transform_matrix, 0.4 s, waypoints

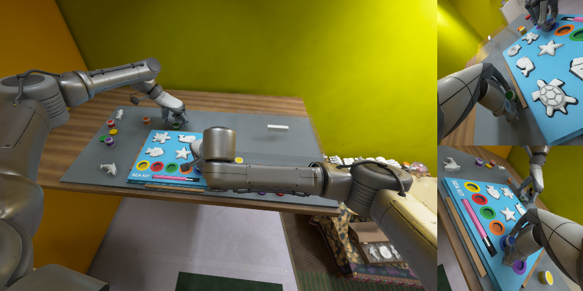R 504 191 39, 0 0 -100, 77 64 0, 13, tips 16 30 122, 18 70 123, 7 49 68, -11 47 60. L 693 362 30, 0 0 -100, -17 99 0, 15, tips 16 -28 122, 18 -73 124, 7 -47 80, -11 -44 71. Base. Head 15 46. Camera 116 24 573, 68 18 -71, 26 -96 0
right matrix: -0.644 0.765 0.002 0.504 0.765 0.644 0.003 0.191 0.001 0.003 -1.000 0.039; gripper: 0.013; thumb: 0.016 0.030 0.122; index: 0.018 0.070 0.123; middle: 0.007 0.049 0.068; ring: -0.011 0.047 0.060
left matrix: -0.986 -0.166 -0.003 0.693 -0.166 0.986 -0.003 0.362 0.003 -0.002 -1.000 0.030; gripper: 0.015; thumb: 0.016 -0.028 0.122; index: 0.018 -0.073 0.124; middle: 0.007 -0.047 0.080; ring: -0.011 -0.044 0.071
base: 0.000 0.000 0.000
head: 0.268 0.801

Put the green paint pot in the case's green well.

right matrix: -0.644 0.765 0.002 0.503 0.765 0.644 0.004 0.191 0.002 0.004 -1.000 0.036; gripper: 0.000; thumb: 0.015 0.036 0.120; index: 0.019 0.064 0.121
left matrix: -0.986 -0.167 -0.001 0.692 -0.167 0.986 -0.002 0.362 0.001 -0.002 -1.000 0.025; gripper: 0.000; thumb: 0.016 -0.034 0.122; index: 0.018 -0.067 0.122; middle: 0.007 -0.047 0.078; ring: -0.011 -0.044 0.069
